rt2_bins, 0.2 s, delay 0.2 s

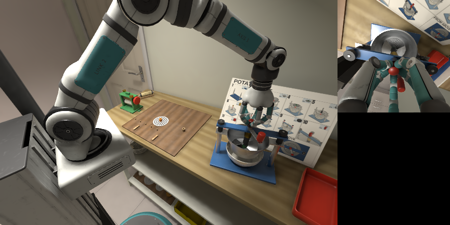R 627 -233 1246, 0 0 -100, -22 -98 0, 19, tips 0 -17 146, 16 -5 145, 10 15 146, -11 15 146, -17 -5 146. Base. Camera 96 -456 1650, 44 70 -56, 81 -58 -10

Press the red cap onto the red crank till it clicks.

0 128 128 126 128 128 128 248 128 133 125 122 130 125 124 123 124 131 123 123 134 130 125 128 128 128
